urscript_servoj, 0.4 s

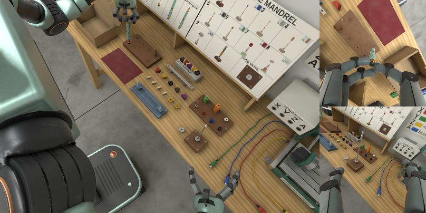R joints -41 58 102 -14 25 119, 408 -351 192, 75 55 -36, 66 -65 38, 126, tips 0 -75 146, 12 74 147, -12 74 147. L joints 20 28 83 26 -104 -34, 506 419 177, -1 1 -100, -86 52 1, 0, tips 0 10 130, 12 -13 132, -12 -1 127. Torso joints 929. Base. Camera 170 -336 927, 27 35 -90, 84 -54 4
servoj([-0.7169, 1.0098, 1.7788, -0.2512, 0.4299, 2.0777]) # right
rq_move(0) # right
set_thumb([0.000, -0.075, 0.146]) # right
set_index([0.012, 0.074, 0.147]) # right
set_middle([-0.012, 0.074, 0.147]) # right
servoj([0.3478, 0.4823, 1.4536, 0.4546, -1.8199, -0.6009]) # left
rq_move(255) # left
set_thumb([0.000, 0.010, 0.130]) # left
set_index([0.012, -0.013, 0.132]) # left
set_middle([-0.012, -0.001, 0.127]) # left
set_torso([0.929])
set_base([0.000, 0.000, 0.0000])

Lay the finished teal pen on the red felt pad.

servoj([0.2698, 0.5248, 1.5243, 0.6154, -1.8015, -0.2486]) # left
set_thumb([0.000, 0.002, 0.125]) # left
set_index([0.012, -0.001, 0.126]) # left
